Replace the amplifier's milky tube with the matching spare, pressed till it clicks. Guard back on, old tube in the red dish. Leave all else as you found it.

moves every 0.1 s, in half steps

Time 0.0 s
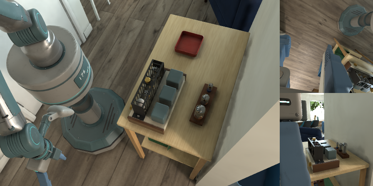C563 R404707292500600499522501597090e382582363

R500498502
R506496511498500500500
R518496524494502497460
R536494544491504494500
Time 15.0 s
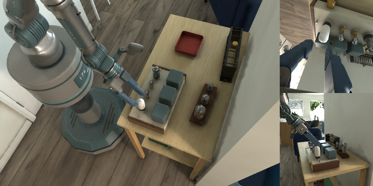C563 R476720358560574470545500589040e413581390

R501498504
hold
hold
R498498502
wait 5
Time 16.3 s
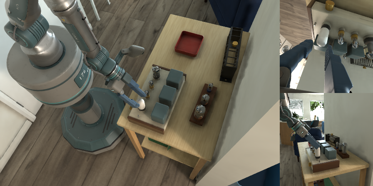C563 R477726359560574470545500589040e419585387

R501550496
R500542498498502500500
R498528498
R498516498
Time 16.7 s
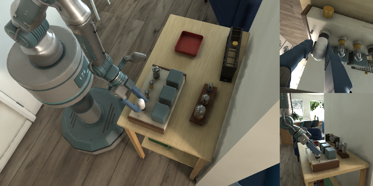C563 R477735358559574469546500589040e428593383

R498506500
hold
hold
R498498502500500500460
hold
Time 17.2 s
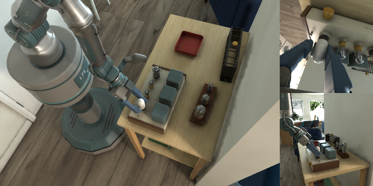C563 R477737357559574469546500589040e429594382

hold
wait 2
R500498502
R500496502
R500490502
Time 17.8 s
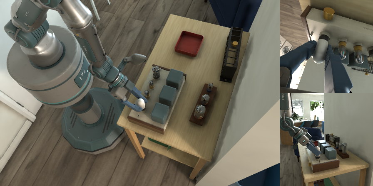C563 R477737357560574469546500589030e429594382

R500482502
R500470502
R498466502
R498466502
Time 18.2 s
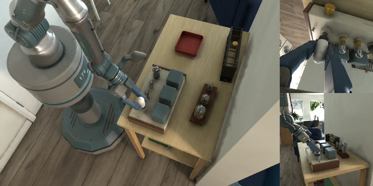C563 R477732357559574469546500589030e424590384

R498470502
R500482502
hold
hold
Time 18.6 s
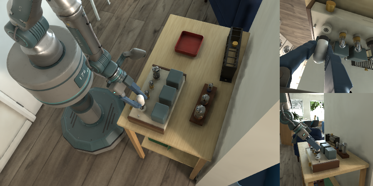C563 R477728357559574469546500589030e421587386

hold
R502482509502498502500
R508466520503494505500
R517446538504490509500
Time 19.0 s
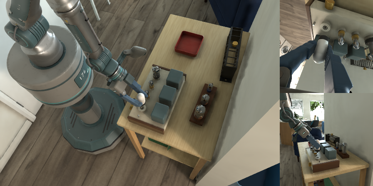C563 R478725359559576471544500590030e418584389

R528436554506486513500
R538436569507484516500
R544444578507480516500
R549454585507478518500
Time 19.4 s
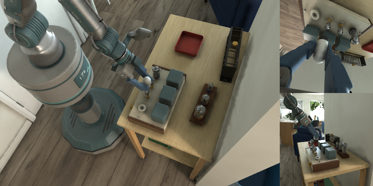C563 R486712373553583481533501594030e407576400

R552464590507476518500
R554476596505476517500
R556484601505478517500
R554492600503482515500
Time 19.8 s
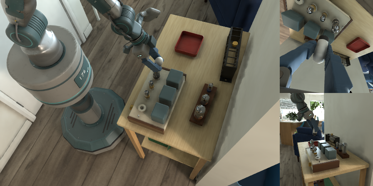C563 R497706392543590492517501598030e409576407

R554500598503484515500
R553510596503486515500
R551518592503490517500
R550526589503492517500
